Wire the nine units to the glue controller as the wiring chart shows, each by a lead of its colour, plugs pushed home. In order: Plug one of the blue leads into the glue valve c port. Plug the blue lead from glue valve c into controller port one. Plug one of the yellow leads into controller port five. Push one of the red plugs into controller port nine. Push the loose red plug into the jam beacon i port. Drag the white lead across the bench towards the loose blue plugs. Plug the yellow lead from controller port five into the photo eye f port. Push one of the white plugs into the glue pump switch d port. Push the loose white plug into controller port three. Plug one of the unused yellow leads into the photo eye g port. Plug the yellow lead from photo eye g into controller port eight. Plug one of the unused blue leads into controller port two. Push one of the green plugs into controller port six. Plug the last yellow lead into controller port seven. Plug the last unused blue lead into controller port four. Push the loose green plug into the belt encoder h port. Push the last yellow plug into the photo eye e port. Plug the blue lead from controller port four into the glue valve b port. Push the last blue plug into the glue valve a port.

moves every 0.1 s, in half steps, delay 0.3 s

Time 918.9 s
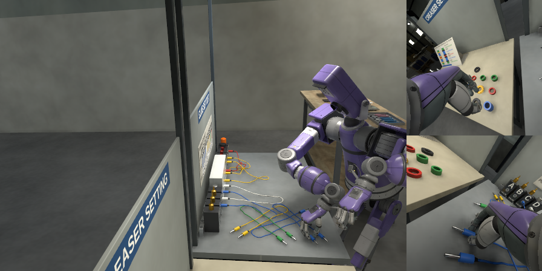C519 R607723542500600495400500492009t515533624i524557625m506557625r490541559e597664612 L618673489500600500584501555025t515473624i524433625m506433625r490460566e714629489

R464452548506522500500t502512497i499494498m500495498r500501499e469456521
R445472571507534498500t502513496i499493498e462450536
R432490589507544498500t502514495m500494497r500501499e457442547
R425496599507550498500i498492497e456432554
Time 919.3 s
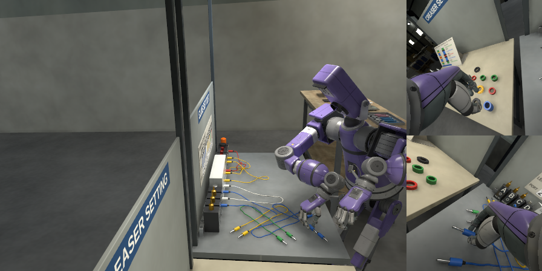C519 R605710544500600495400500496009t515533624i524557625m506557625r490542557e594659613 L618673489500600500584500555025t515473624i524433625m506433625r490460566e714629489

R420498605507554498500t501513496e459424560
R422498604505554497500e468434562
R423498605503556497500e475436563
R424500604503558497500e481450565
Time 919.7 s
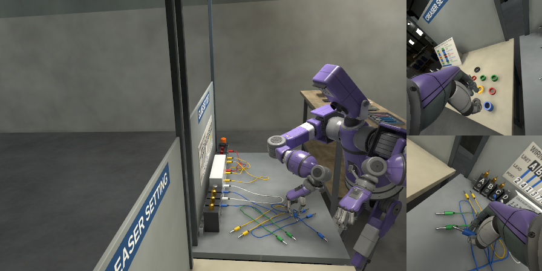C519 R591706563500600499404500527008t515533624i524557626m506556625r490543556e585647623 L618673489500600500584500555025t515473624i524433625m506433625r490460566e714629489

R424498604501560498500e486480572
R428500602501558498500e490500576
R431502602502560501500t502512496i499494498m500496498e494504574
R431500602500562503500t501510497i499495498m500497498e498504567
